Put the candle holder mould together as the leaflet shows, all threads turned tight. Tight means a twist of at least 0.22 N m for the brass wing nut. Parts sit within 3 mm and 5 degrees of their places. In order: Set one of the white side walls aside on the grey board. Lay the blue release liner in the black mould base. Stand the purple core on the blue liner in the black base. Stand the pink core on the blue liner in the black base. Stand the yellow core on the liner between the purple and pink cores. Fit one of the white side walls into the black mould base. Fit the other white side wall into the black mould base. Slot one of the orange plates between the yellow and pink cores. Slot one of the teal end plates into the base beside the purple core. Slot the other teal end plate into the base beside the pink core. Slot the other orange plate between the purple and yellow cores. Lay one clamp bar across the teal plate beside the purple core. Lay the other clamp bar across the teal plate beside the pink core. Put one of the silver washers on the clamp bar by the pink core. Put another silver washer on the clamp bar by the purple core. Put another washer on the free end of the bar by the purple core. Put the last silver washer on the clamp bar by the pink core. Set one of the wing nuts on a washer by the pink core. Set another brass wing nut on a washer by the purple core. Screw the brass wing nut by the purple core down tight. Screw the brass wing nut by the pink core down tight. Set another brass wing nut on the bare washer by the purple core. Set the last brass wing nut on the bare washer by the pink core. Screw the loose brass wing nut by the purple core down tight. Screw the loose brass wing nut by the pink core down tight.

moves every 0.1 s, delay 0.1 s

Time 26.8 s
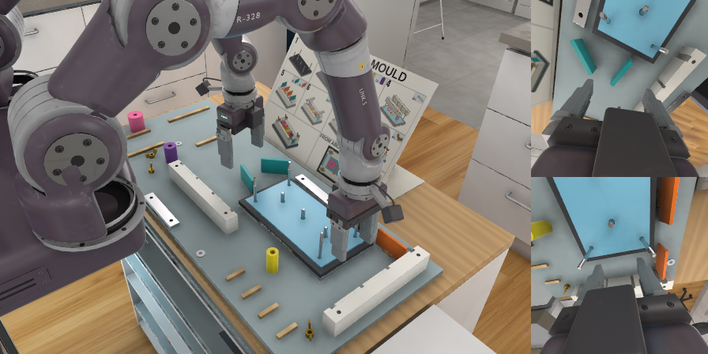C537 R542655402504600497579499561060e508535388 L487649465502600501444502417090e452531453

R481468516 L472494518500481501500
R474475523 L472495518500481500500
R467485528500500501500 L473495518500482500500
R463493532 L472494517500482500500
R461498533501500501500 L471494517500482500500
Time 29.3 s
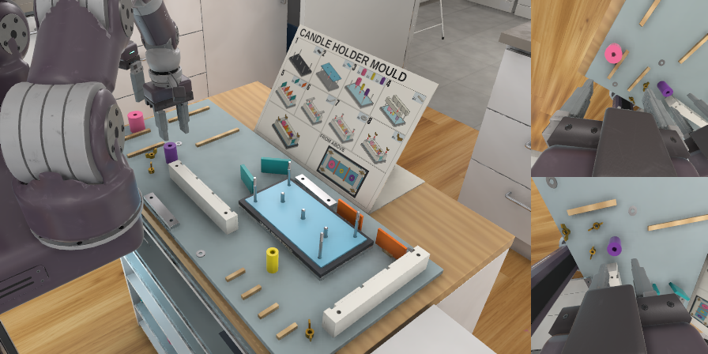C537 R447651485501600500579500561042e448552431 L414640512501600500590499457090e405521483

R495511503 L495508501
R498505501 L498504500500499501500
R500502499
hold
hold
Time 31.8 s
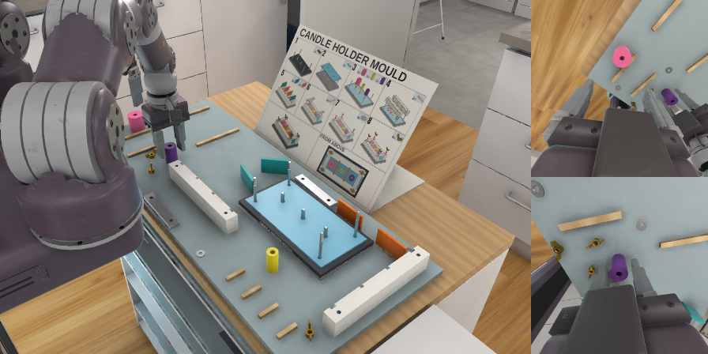C537 R445664487500600501579499561042e447562433 L412643513500600500592500461090e405523485

R500499499500500500479
hold
hold
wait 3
R500494498501500500490 L501502501501500500462
R500487498 L503506505
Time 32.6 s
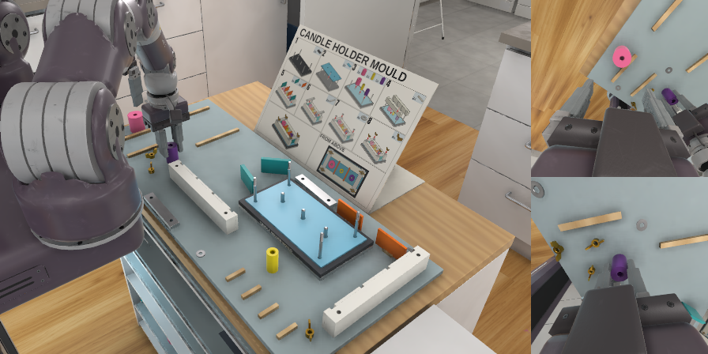C537 R445664487500600500579500561028e447561432 L412644513500600500592500461090e405523485

R501478497 L504512509
R503470496499501500500 L505517513
R508464492 L506519515
R514462487500502500500 L507518515
R521468480500503500500 L505513510
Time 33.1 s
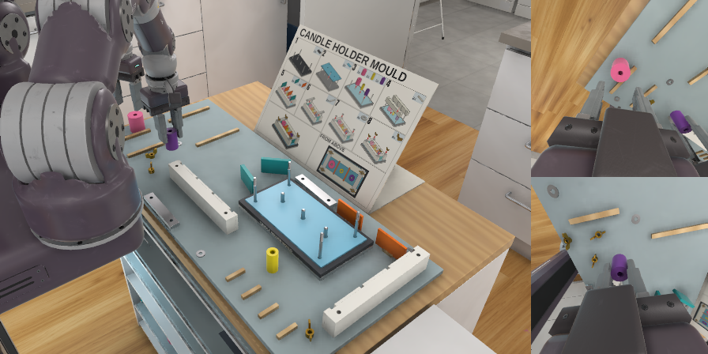C537 R448649485500600501580499560028e449545429 L415652520500600500592500461052e408533492

R528475474499504500500 L503507506
R535484469499504500500 L502502502
R539492466499505500500 L501500500
R541497464499505500500
R541499464499505500500
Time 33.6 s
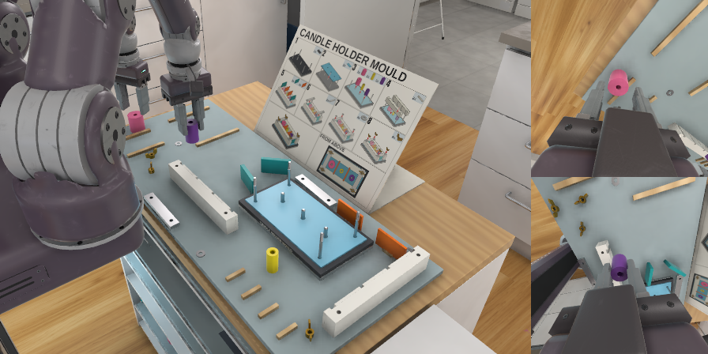C537 R466640470500600501585500553028e461531420 L416656523500600500592500461052e409536493

R542500464499505499500
R542500463499505499500
R542499464500505500500
R542500463500506500500
R542500463499506499500
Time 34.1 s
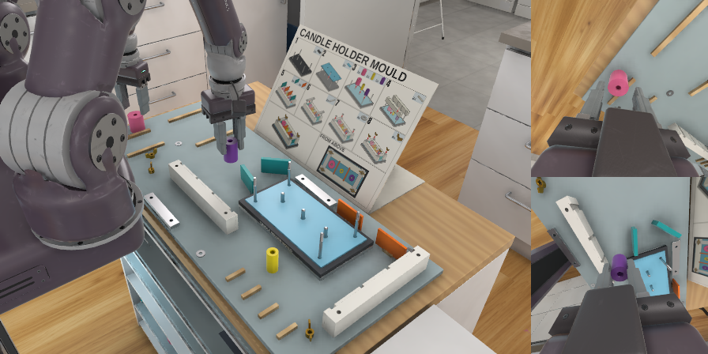C537 R489640451499600502589500545028e475526411 L416656523500600501592500461052e408536493

R542500464499505499500
R542500464500505499500
R541500464500505499500
R541501463499505499500
R540502465499506499500
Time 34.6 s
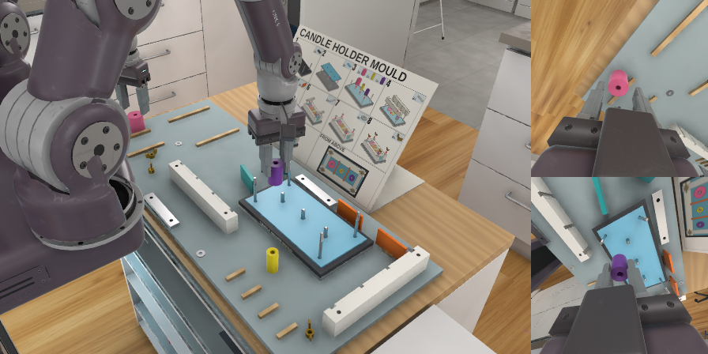C537 R512640432500600501593500536028e489525400 L416656523500600501592500461052e408536493

R538507467499505500500
R533513471500504500500
R526516477500503499500
R518517484500502499500
R511515490500502499500
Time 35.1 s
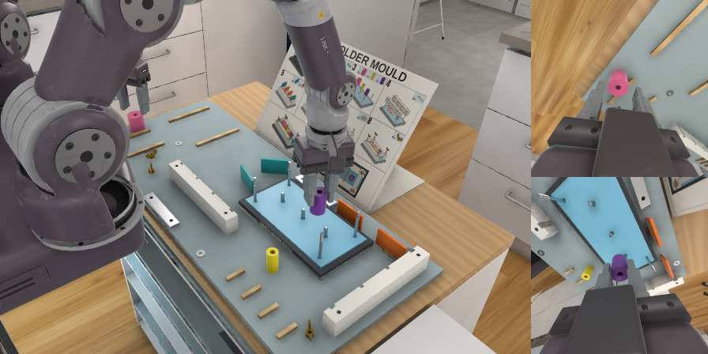C537 R530646417500600501596500528028e501531394 L416656523500600501592500461052e408536493

R505512494
R502506497
hold
hold
hold
hold
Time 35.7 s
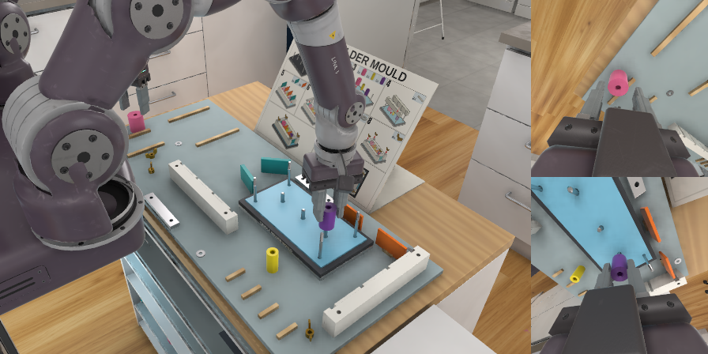C537 R532651415500600501596499527028e503533394 L416656523500600501592500461052e408536493

hold
R500503499 L499504499
R500508500 L498509499
R500514500 L499513499
R500516499 L499515498500499499500
R500513498 L500512499
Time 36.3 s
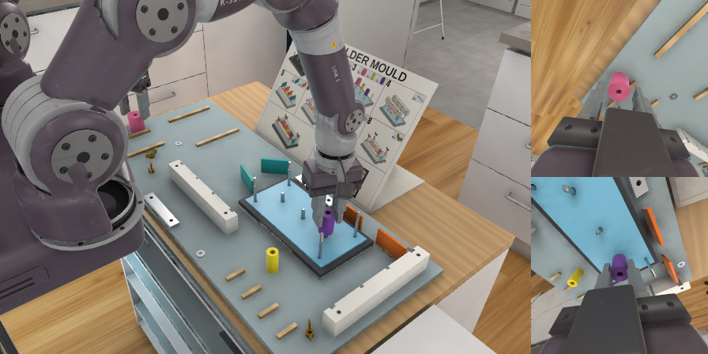C537 R532656416500600501596500527028e505538395 L416662523501600500592499462052e408541495

R500508498 L500507499
L500503498
L499500498
hold
R500500499500500500512 L500498499501500500479
